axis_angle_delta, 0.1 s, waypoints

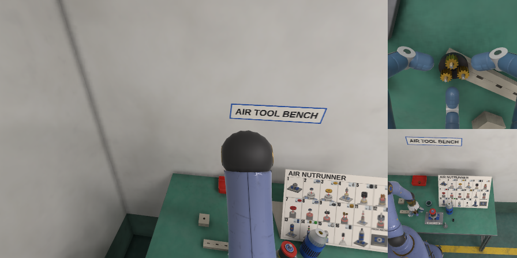R 328 -148 28, -1 0 -100, 42 91 0, 48, tips 0 -32 133, 28 16 133, -28 16 133. Base. Camera 28 125 789, 83 -25 -51, -28 -96 0

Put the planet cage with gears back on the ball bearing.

position: 0.0 0.2 -1.8; rotation: 0.08 -0.72 -0.69 0.7; gripper: 4.8; index: 0.0 0.0 0.0; middle: 0.0 0.0 0.0
base: 0.0 0.0 0.0
